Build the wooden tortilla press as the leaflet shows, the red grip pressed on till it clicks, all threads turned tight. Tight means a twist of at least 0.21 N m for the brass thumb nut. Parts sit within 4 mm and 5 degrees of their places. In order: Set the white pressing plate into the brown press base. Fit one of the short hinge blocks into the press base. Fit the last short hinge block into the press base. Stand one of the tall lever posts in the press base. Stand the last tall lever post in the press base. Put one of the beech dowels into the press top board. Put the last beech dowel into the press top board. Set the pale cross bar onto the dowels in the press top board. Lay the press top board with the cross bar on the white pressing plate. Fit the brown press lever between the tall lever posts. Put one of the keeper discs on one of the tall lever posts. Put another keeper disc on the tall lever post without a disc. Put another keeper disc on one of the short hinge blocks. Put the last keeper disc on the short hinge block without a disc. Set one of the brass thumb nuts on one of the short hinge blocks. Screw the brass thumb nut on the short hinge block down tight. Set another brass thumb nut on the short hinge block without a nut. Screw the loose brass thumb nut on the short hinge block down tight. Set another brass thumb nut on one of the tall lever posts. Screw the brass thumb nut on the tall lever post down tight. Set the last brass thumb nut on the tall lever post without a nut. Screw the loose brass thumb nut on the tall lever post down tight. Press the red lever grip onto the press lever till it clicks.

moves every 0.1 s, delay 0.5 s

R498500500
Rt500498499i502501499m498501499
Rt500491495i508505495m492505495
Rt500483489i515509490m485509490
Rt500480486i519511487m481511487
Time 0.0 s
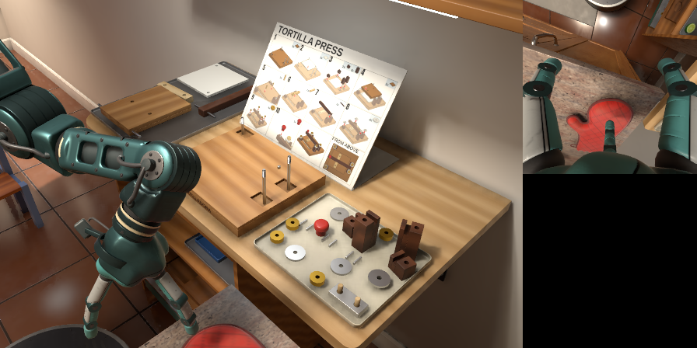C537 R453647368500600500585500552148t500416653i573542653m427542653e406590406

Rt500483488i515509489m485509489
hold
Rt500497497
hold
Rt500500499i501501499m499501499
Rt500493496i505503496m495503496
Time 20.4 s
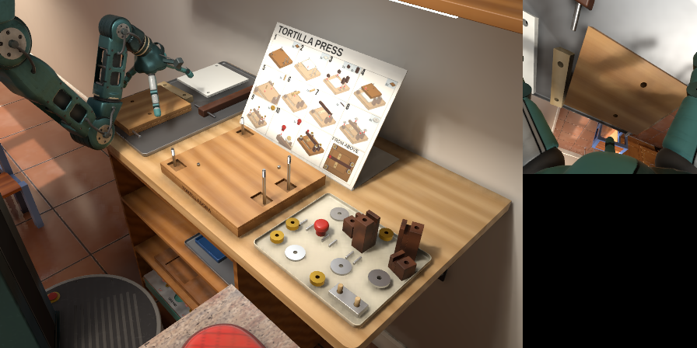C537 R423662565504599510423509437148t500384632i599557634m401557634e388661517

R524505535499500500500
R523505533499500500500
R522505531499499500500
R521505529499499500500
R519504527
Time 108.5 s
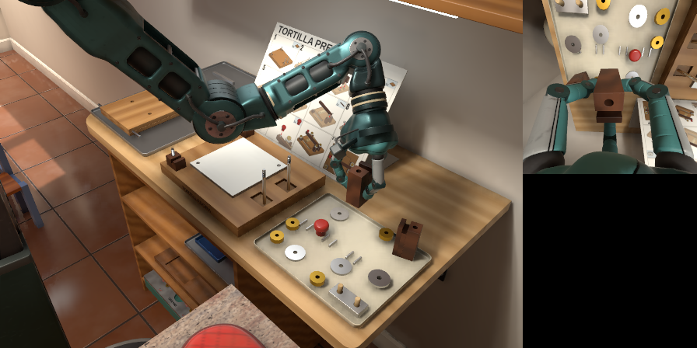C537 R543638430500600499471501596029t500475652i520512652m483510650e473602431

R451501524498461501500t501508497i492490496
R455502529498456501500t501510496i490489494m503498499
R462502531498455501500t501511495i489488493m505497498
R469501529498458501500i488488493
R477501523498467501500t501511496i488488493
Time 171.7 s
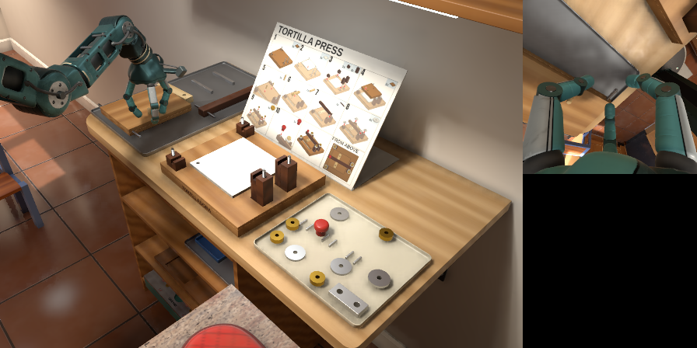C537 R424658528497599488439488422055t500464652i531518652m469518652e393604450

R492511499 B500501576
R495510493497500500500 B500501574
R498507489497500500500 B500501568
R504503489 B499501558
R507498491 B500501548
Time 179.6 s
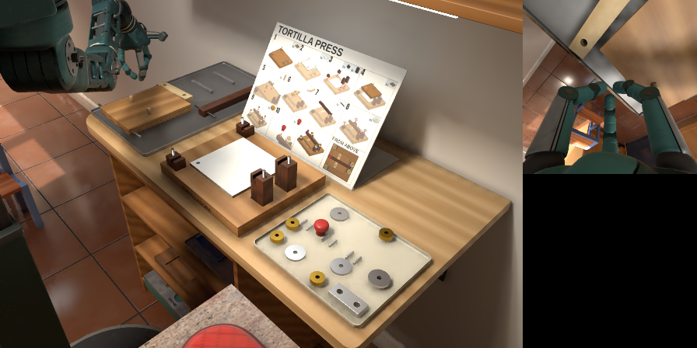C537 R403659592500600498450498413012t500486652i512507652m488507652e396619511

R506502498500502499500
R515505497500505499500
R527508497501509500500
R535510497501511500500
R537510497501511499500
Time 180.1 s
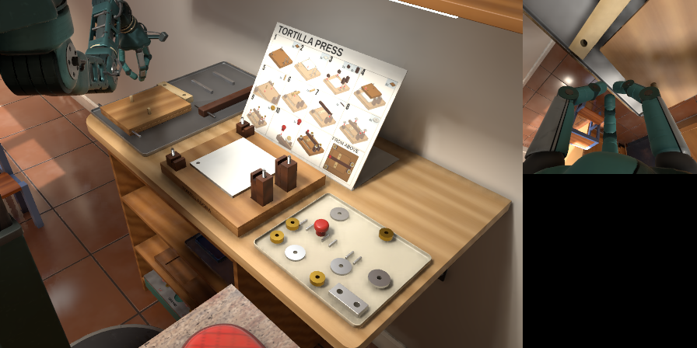C537 R403659592500600498450498413012t500486652i512507652m488507652e396621511

R533509497501510499500
R524507497501508499500
R516504497501506500500
R509502497
R505501496500502499500
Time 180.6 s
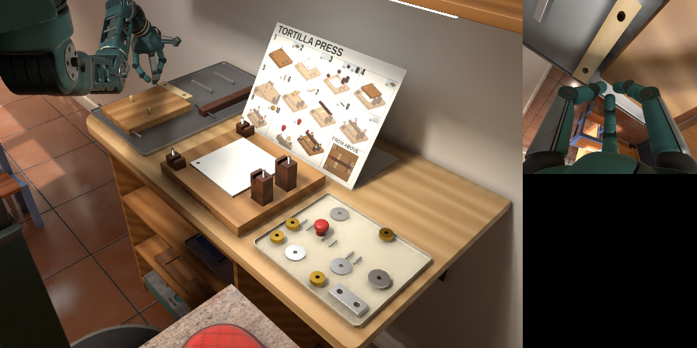C537 R415662592500600499439499421012t500486652i512507652m487507652e400621511

hold
R499500497
R499500497
hold
hold
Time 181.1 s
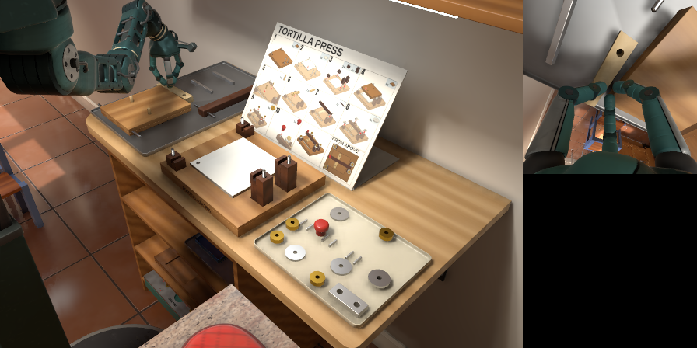C537 R425665592500600500431500428012t500486652i512507652m487507652e406621511

R501502498
R503505500
R503507500
R502508499
R501509497
R500509495
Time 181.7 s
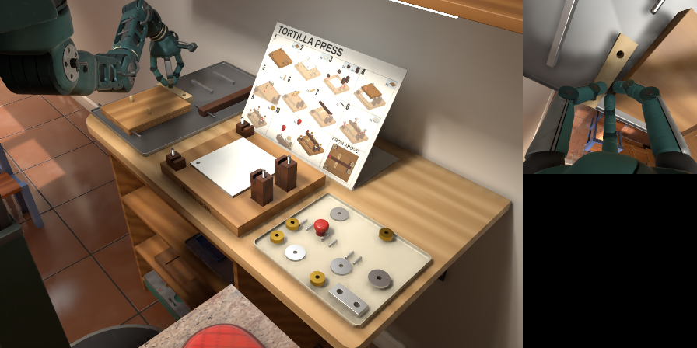C537 R426665592501600499430500428012t500486652i512507652m487507652e406620512

R499506495
R499504495
R502504495
R505504495t500499501
R508504495i501501501
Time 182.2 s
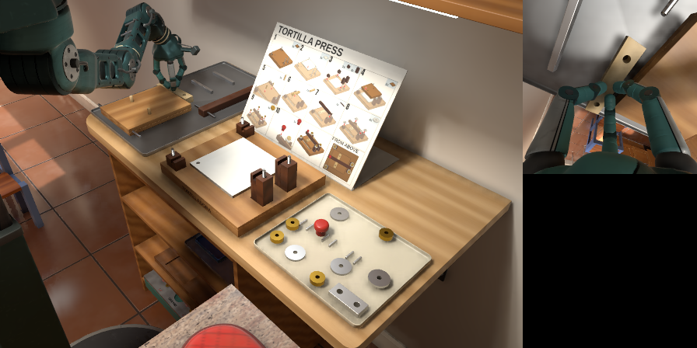C537 R427669594501600499430500428012t500486652i512507652m487507652e407618513

R508504494m499501501
R509504493
R509504493
R509504494i502501501
R508504494i503502502m499501502
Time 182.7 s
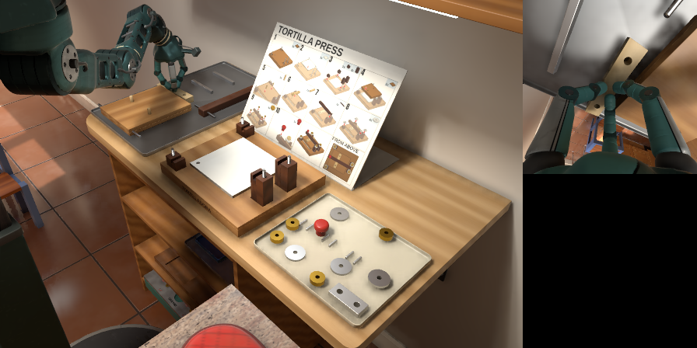C537 R428669594501600500430500428011t500486652i512507652m488507652e407618513

R508504494
R508504493
R508504493
R508505493
hold
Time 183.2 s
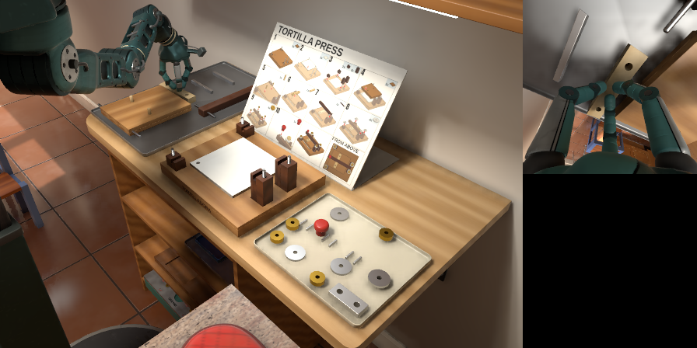C537 R432669594500600500430500428012t500485653i512507652m487507652e410618513

R503504492i502501500
R501501492m501500500
R501498493
R500494494i499500500
R499491494
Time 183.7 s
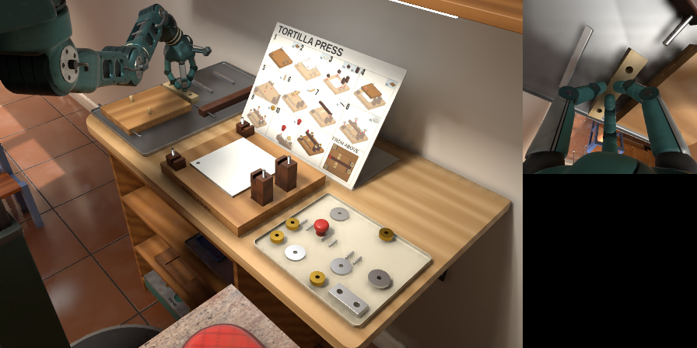C537 R436669594500600500430500428014t500485653i513508653m486508653e412616513

R498492493m500500499
R498496494500500500500i499499499
hold
hold
R498499494t500498499i502501500m498501500
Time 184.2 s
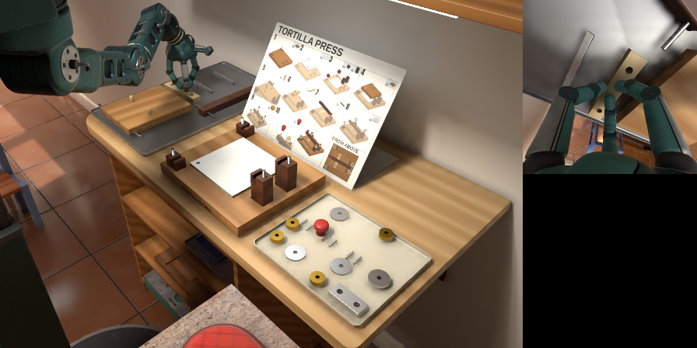C537 R437668594501600499430500428015t500485653i515508653m487508653e412616513

R496498493t500492499i507504500m493504500
R496497492t500487499i512507500m488507500
R496498493t500483500i515509500m485509500
R496498494t500487500i513507500m488507500
R496498494
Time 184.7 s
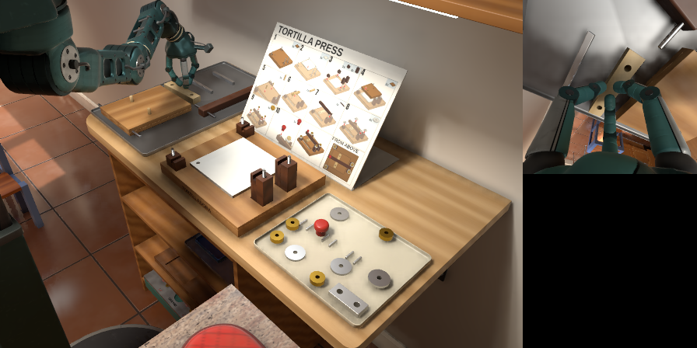C537 R437667594500600499430500428013t500485653i513507652m487508652e412616513

R497498493
R497498494
R497498494
R497498494
R497499494
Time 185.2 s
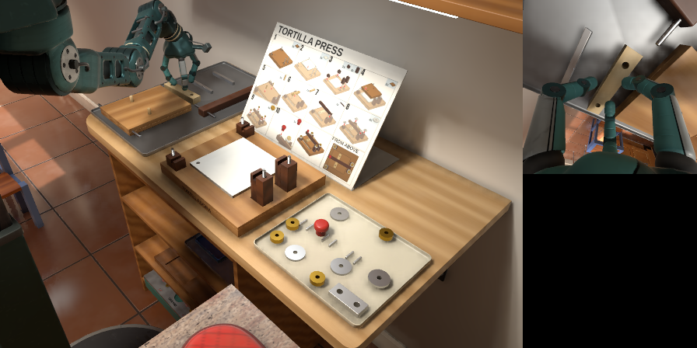C537 R435666593500600499430500428047t500467652i527516652m473516652e411617513

R497499495501500500500
hold
R498499496
hold
hold
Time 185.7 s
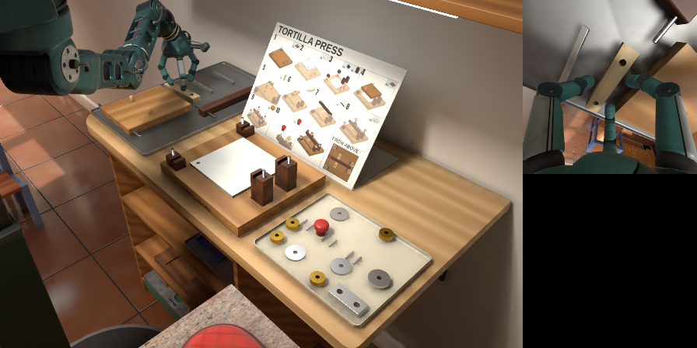C537 R435665592500600499430500428054t500465652i531518652m470518652e411619512

hold
R495508496500500500500
R492516496
R494517496
R499511497500501500500
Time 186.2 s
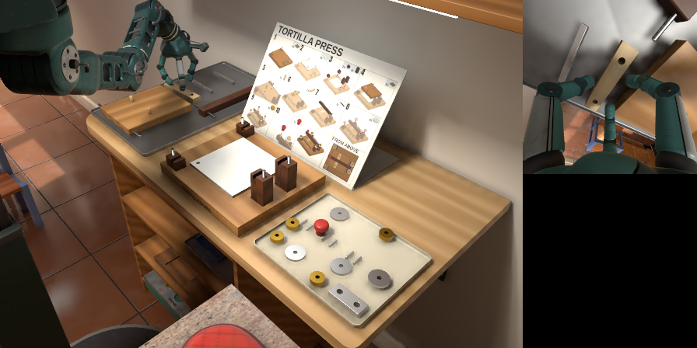C537 R434665592500600500430500428054t500465652i531518652m470518652e411619512

R501508497
R501507496
hold
hold
R499499495
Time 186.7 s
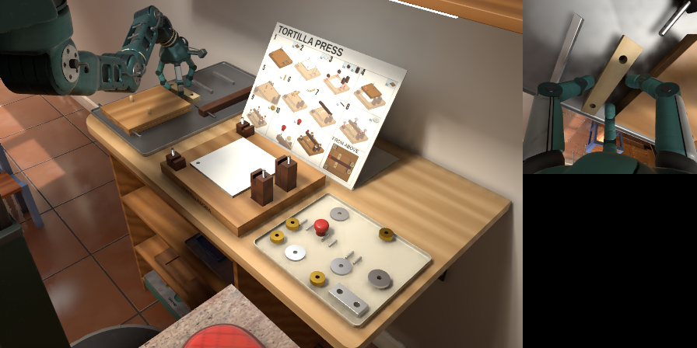C537 R432670592500600500430500428054t500465652i531518652m470518652e410620511

hold
hold
hold
hold
hold
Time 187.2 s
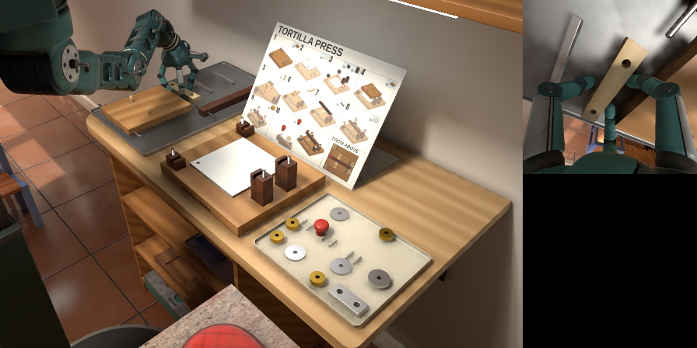C537 R433673593500600500429499429054t500465652i531518652m469518652e410619512

Rt500505500i495497500m505497500
Rt500511500i491495500m510494500
Rt500511500i490494500
Rt500501499i497498499m503498499
Rt500504498i494497497m506497497
Rt500509496i490494495m510494495
Rt500511496i490494496m510494495
Rt500513496m509494497
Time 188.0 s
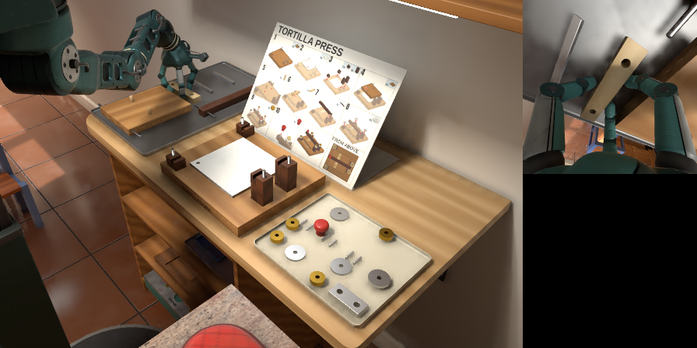C537 R433673593500600500429500429045t500470652i527516652m473515652e410619512

Ri494496498m506495498
Rt500513496i495496498m505495498
Ri495495498m505495498
R499493494i496495498m505495498
R499482495i496494498m504494498
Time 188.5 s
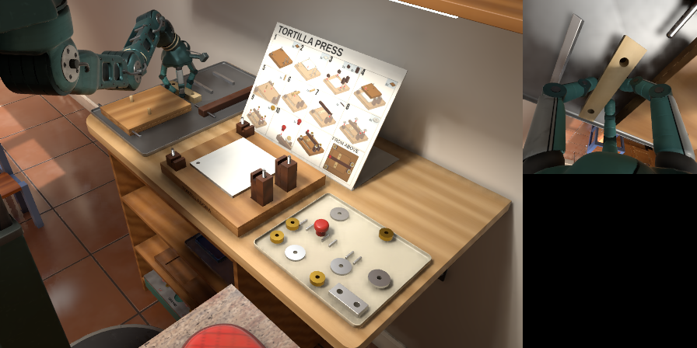C537 R433673593500600500429500429035t500470652i520512650m480512650e410619512

R498471495i496494498m504494497
R497463493i496494498m504493497
R492468487i497493498m504493497
R486481480i497493498m503493498
R480494473500501499500t500513495i497493498m503492498
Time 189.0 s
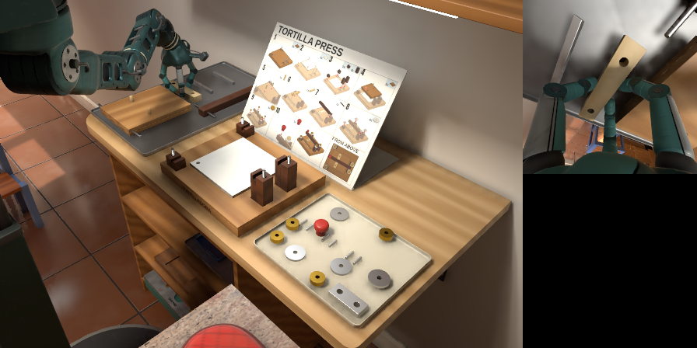C537 R433672593500600500429500429034t500470652i520512650m480511651e410619512

R476499470i498493498m502492498
R473501467500501500500i498492498m502492498
R471501463500502500500i498492498m502492498
R469501460500502499500i498492498m502492498
R467501458i499492498m502492498
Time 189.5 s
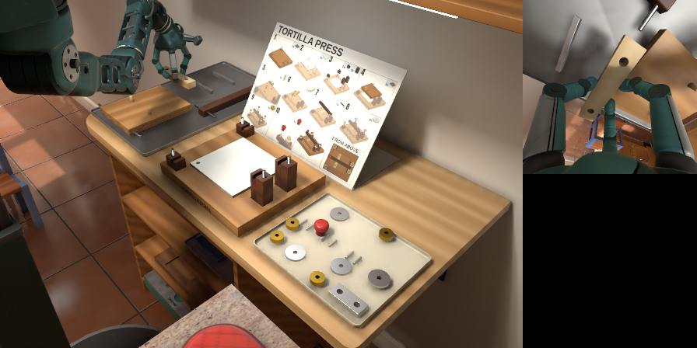C537 R429658588500600500429500429034t500470653i520512650m480511650e409621511

R468501459500501499500t500514495i499492498m501492498
R471501463500502499500i499492498m501492498
R477501471i499492498m501492498
R484501480i499492499m501492498
R490501488i499492499m501492498
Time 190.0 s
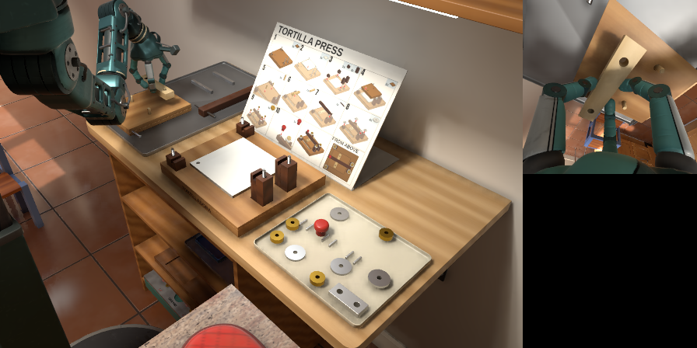C537 R415658570501600502427502431034t500470652i520512650m480511651e401636501

R494501493i499492499m501492499
R497500496i499492498m501492498
Ri499492498m501492498
Ri499492498m502492498
Ri499492498m501492498
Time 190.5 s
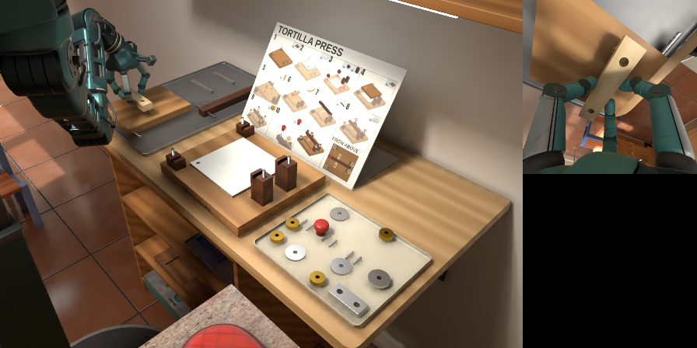C537 R403658556502600503426503433034t500470652i521512651m480512651e394645491

Ri499492499m501492499
Ri499492499m501492499
Ri499492499m501492499
R503501502i499492498m502492498
R509501508i499492498m502492498
R511503509i499492498m501492498
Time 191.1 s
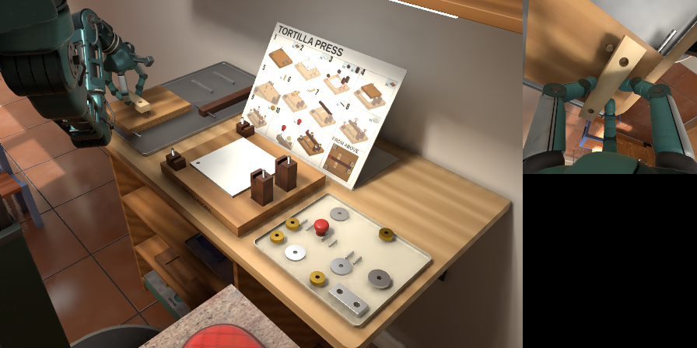C537 R402658555502600502426503433034t500470652i520512651m480512650e393646491

R508505506499500500500i499492498m501492498
R504507503i499492498m501492498
R501508500i499492498m501492498
R499507498i499492498m501492498
R498504498501500500500i500492499m501492498
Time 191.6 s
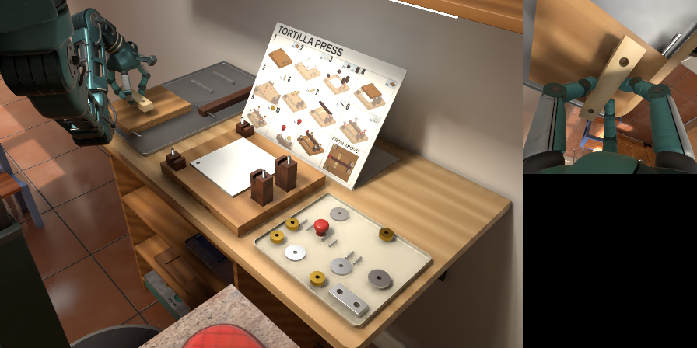C537 R405658557502600502426503433034t500470652i520512651m480512651e394645492

Ri500492499m501492499
R499500499i499492499m501492499
Ri499492498m501492498
R499504499i499492499m502492498
R499510499i499492498m501492498
